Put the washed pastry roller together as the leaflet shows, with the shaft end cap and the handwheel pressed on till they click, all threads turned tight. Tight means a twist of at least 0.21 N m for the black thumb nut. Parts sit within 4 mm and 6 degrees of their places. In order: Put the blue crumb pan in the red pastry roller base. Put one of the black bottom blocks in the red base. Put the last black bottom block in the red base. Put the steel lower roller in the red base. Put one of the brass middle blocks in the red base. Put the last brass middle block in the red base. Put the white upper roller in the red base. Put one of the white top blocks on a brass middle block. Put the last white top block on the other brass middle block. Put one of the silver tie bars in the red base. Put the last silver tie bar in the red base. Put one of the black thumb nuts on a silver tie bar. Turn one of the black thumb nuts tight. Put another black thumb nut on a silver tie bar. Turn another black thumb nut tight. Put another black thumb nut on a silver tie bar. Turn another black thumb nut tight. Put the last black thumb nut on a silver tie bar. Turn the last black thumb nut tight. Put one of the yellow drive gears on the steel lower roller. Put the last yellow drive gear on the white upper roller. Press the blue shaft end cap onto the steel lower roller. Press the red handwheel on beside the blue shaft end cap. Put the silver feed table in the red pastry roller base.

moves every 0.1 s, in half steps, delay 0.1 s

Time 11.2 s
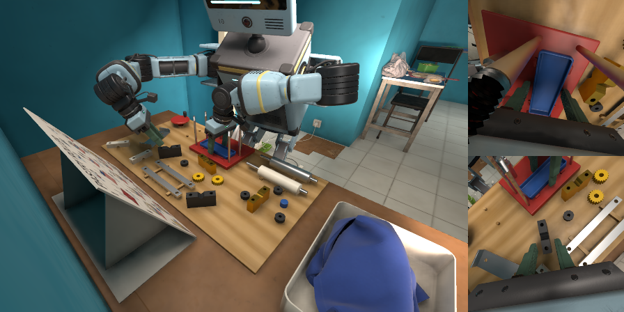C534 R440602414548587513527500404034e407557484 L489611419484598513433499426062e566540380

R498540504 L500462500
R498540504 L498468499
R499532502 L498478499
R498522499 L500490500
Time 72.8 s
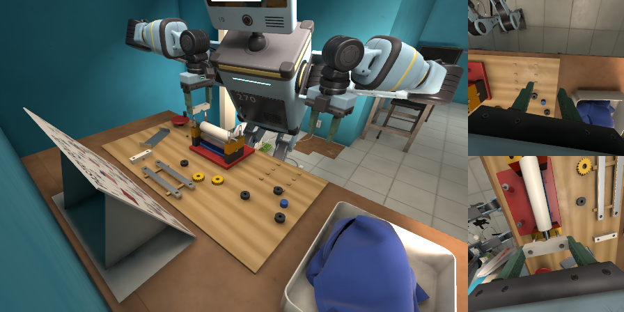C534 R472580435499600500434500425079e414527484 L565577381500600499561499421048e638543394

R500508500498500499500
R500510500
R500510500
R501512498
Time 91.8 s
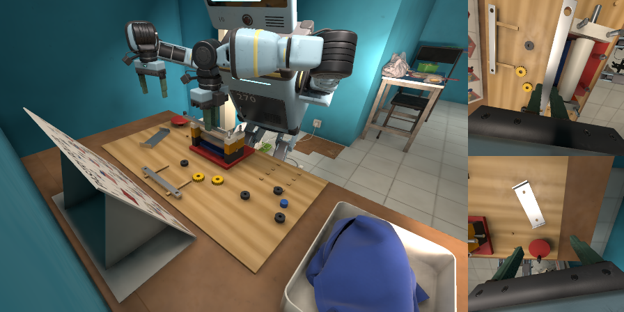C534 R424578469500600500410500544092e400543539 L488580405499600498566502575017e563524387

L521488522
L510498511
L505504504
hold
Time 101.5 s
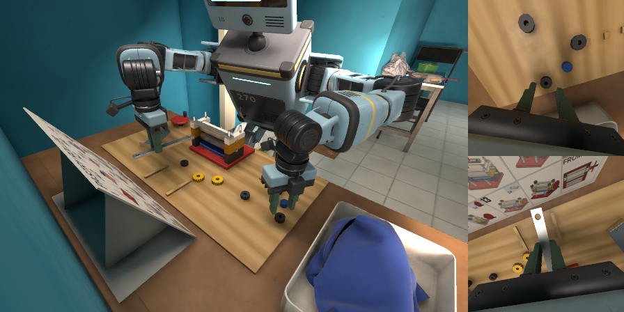C534 R446592387500600501426499568017e428540462 L534606340500600499596500528039e602547377

R521490522501440498500
R519488521500440500500
R521490522500440500500
R519490521501438498500
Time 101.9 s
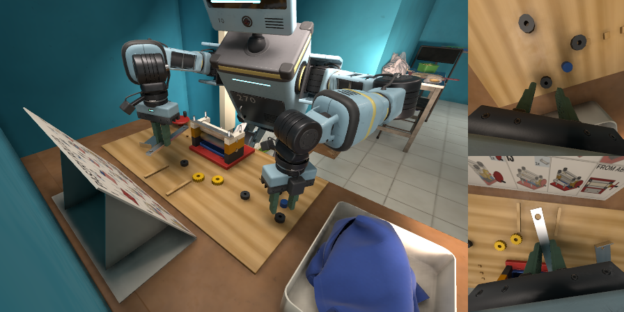C534 R451589392500600501404499527017e426540464 L534606340500600499596500528039e602547377

R519488521501438498500
R521490522500440500500e495488507
R521490522500440500500
R519488521500440500500
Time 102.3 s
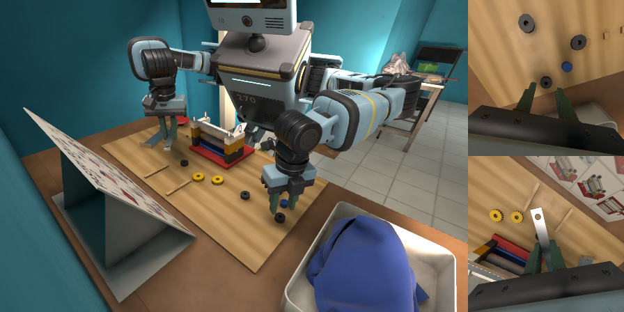C534 R455587396500600501401500486017e424539466 L534606340500600499596500528039e602546377

R519490521501440498500
R522488520501440498500
R521490522500440500500
R519490521500438500500
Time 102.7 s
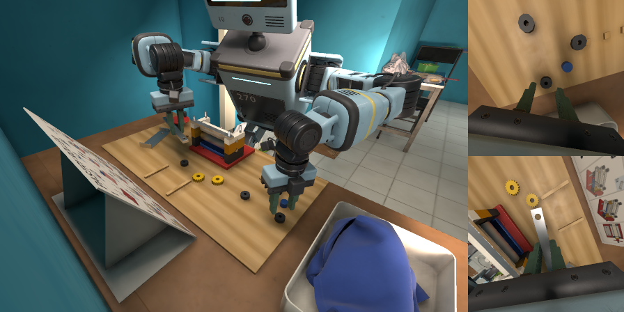C534 R460585402500600501421500438017e423538468 L534606340500600499596500528039e602546377

R519490521502438501500
R522488520502440501500
R522488520501440498500
R519490521501440498500
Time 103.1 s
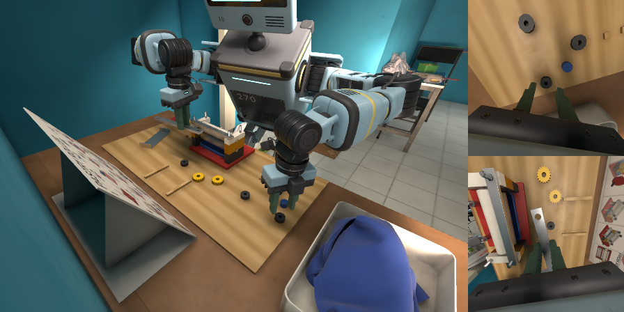C534 R464582406499600501458500409017e422539468 L534606340500600499596500528039e602546377

R519490521500438500500e498494504
R521490522500438500500
R521488522500440500500
R520490520500440500500
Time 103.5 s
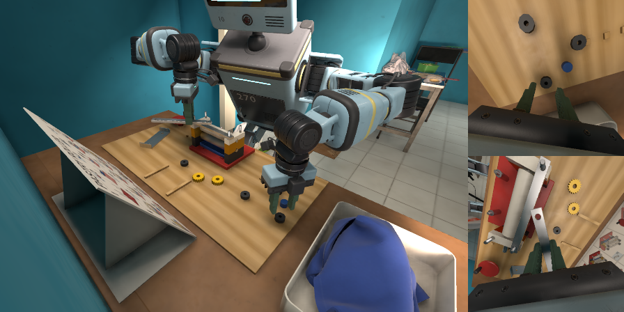C534 R468580410499600501499501400017e421538469 L534606340500600499596500528039e602546377

R520490520502440501500
R522490520503440499500
R521490522501440498500
R519488521500438500500e501490503
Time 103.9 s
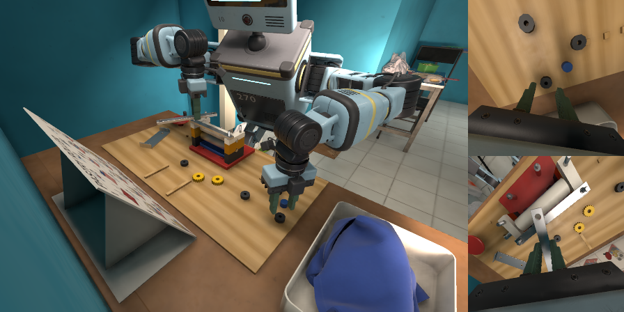C534 R473578415499600501544501410017e422539469 L534606340500600499596500528039e602546377

R519488521500438500500e503470508
R522488520500440500500e504474506
R521488522500440500500
R520490520500440500500
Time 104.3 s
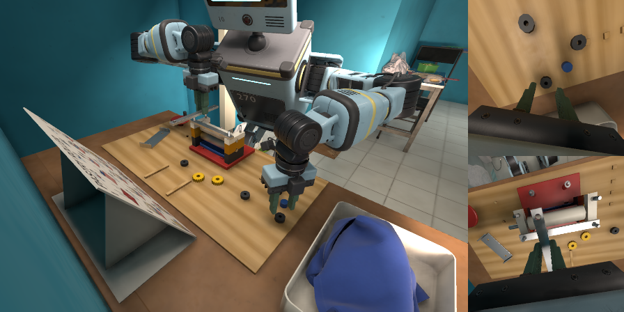C534 R478575420499600500583501445017e422535470 L534606340500600499596500528039e602546377

R520490520500440500500
R521490522500438500500e504488502
R521490522501438498500e504476506
R519488521500440500500e504486502 Le501506498
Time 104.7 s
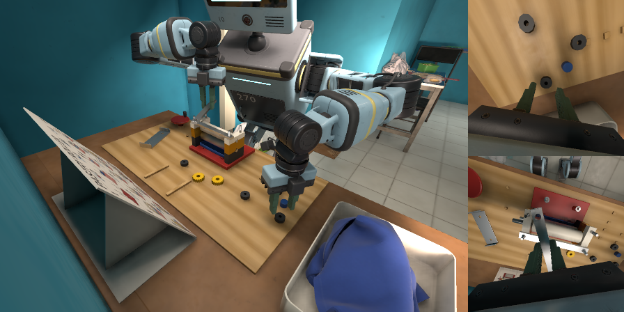C534 R482573425499600500599501489017e423533470 L534606340500600499596500528039e602546377

R520490520500440500500e504500495
R519496517502440501500e503508493
R513502515500440500500e504514491
R509512510500440500500e499520493
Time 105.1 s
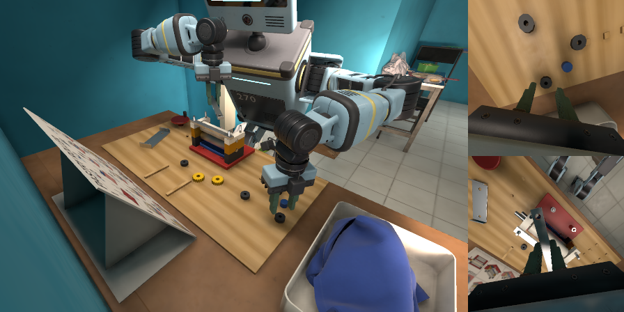C534 R487572429499600500594501535017e424535468 L534606340500600499596500528039e602547377

R506522507501442498500e495522496
R503526503501452498500
R500528500500464500500
R500524500500476500500
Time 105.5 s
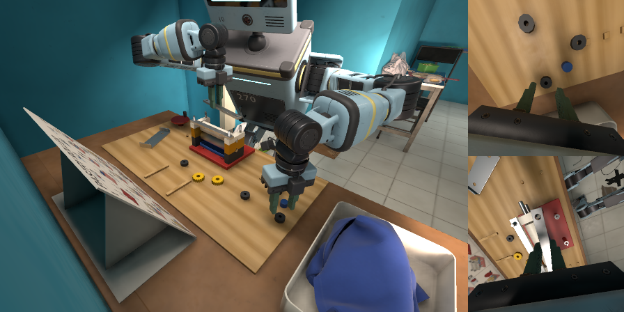C534 R488576430500600500575500566017e423538467 L534606340500600499596500528039e602547377

R500518500500486500500
R500512500
hold
hold
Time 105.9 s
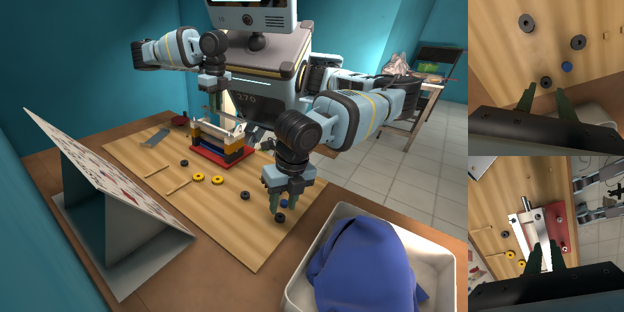C534 R488580430500600500566500575017e423542467 L534606340500600499596500528039e602547377

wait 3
R500500500
R500504500
R500508500498500499500
R500510500
R500510500
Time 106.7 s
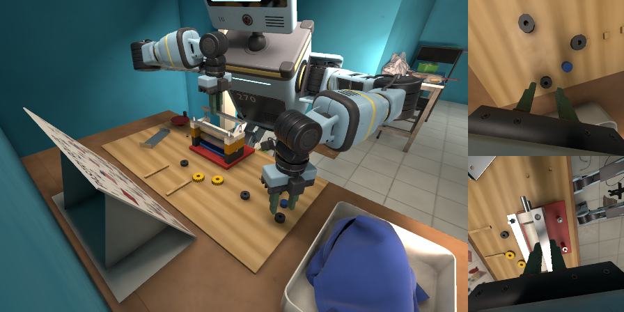C534 R488581430500600499566501575017e422543467 L534606340500600499596500528039e602547377

R500510500
R500510500
R500510500
R500508500
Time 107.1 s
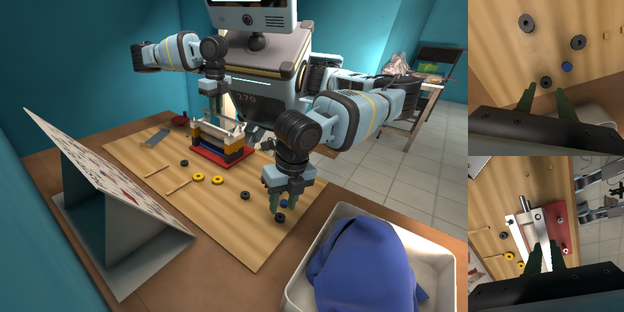C534 R488584430500600499566501575017e422544467 L534606340500600499596500528039e602547377

R500508500
R500510500
R500510500
R500510500
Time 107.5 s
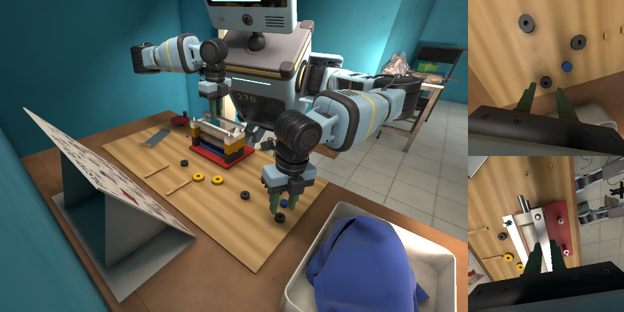C534 R488586430500600499566501575017e422545467 L534606340500600499596500528039e602547377

R500510500
R500510500
R500508500
R500508500
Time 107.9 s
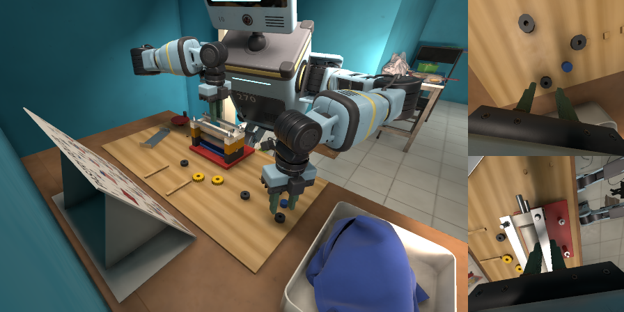C534 R488588430500600499566501575017e421547467 L534606340500600499596500528039e602547377

R500508500
R500506500
hold
hold
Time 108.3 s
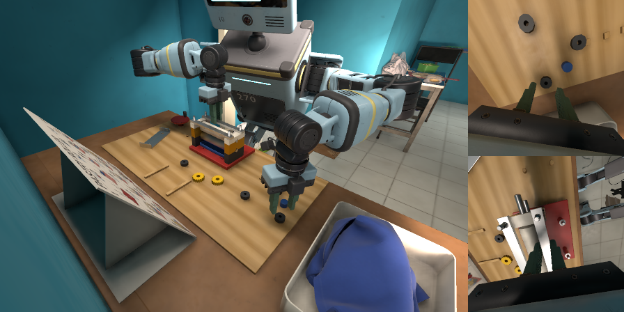C534 R488589430500600499566501575017e421547467 L534606340500600499596500528039e602547377

R500502500500500500510
R500502500500500500508
hold
hold
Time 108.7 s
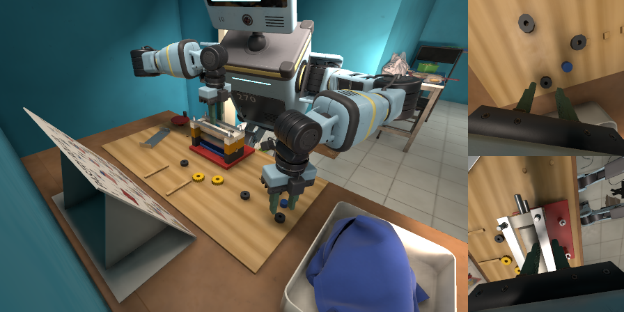C534 R488590430500600499566501575025e421548467 L534606340500600499596500528039e602547377

R500494500 L500506500
R500488500 L500516500
R500476500 L499528502
R500464500 L500540500
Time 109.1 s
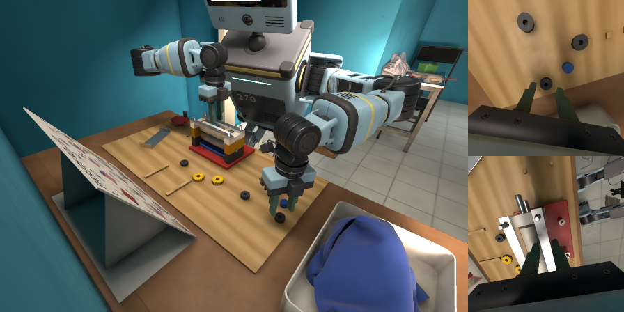C534 R488587430500600499566501575025e421546467 L534610340500600499596500528039e602549377

R500462500 L500538500
R500474500 L500526500
R500484500 L498512499
hold
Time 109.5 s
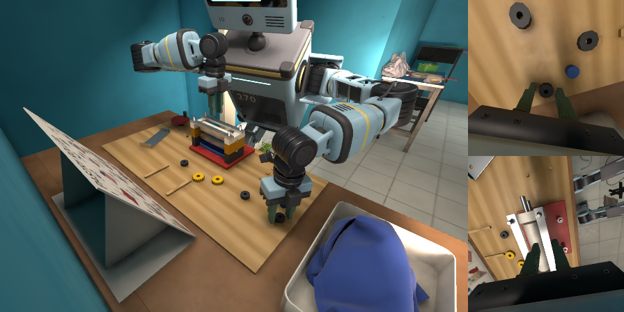C534 R488581430500600499566501575025e422543467 L534616340501600499596500528039e601551377

L500500500
hold
hold
L500500500500500500472
hold
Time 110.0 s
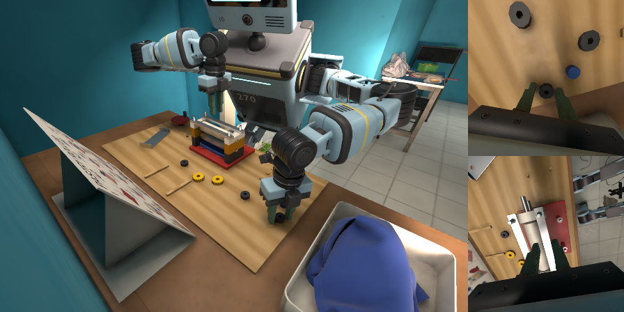C534 R488581430500600499566501575025e422543467 L534616340500600499596500528032e601551377

hold
hold
R495498502500502500500 L500496500
R486496507500508500500e491492511 L499488502
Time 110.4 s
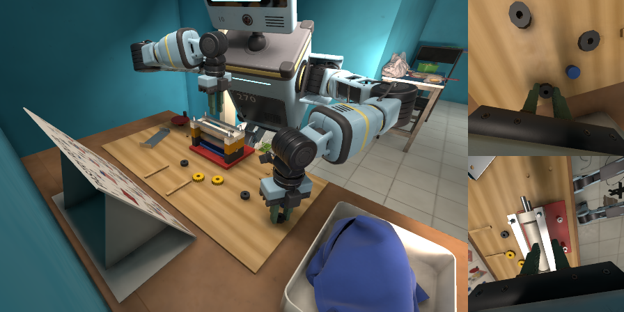C534 R488581430500600499566501575025e422543467 L534616340501600499596500528025e601551377

R469494517500518500500e477488527 L496478509e500492500
R450492529500530500500 L492466523e506484502
R430488541500540500500 L486458542500498500500e509478504
R413482549500550500500 L477448562e507472503
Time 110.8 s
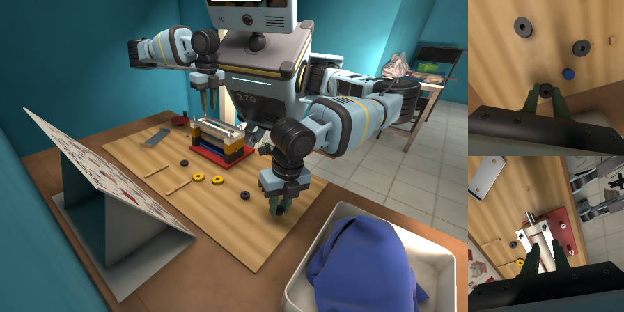C534 R477579436500600499581501558025e414541477 L532609345500600499596500528025e602548377

R404480556502556501500 L472448579e502472505
R401482557502558501500 L470450589e496468505
R401482557502558501500 L467452595502498501500
R400482559502558501500 L465452596
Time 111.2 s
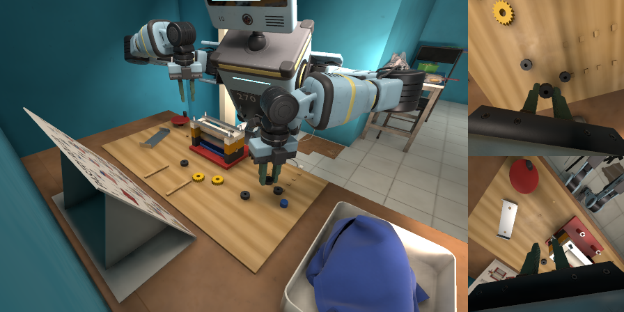C534 R458575447499600499597501524025e405541494 L527599362500600499596501529025e602543378

R400482559502558501500 L467454597
R399482556500558500500 L467452597
R407490553500556500500e493510597 L467452597501498498500
R418504547502554501500e498512584 L465452596e455458509
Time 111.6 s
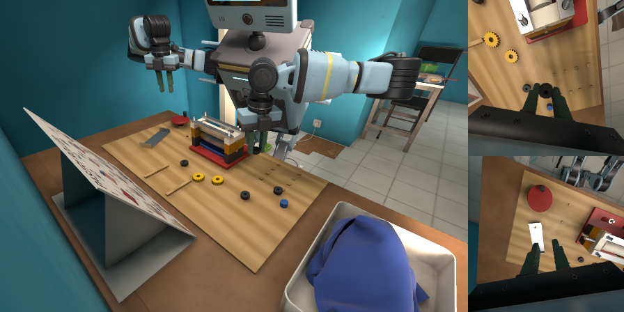C534 R436571461500600500598500479025e399544519 L519588383500600499595501530025e597536379

R437516536502548501500e501516564 L466454592e453456512
R457526523502538501500 L468460589502498501500
R477528514502524501500 L474472576
R491524505499512502500 L480484557
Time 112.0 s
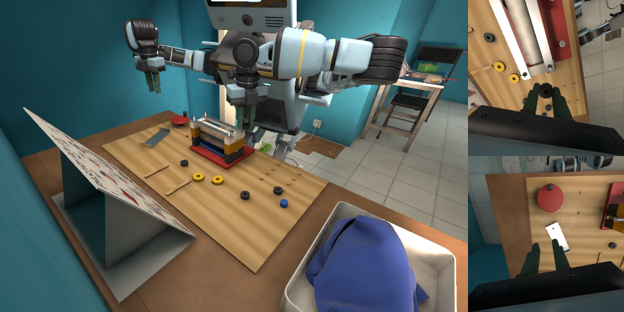C534 R423576468500600501585501447025e398548535 L511579405500600498595501532025e585526382

R500516500 L489496536
R501506498500502500500 L494502519
L498504506
hold
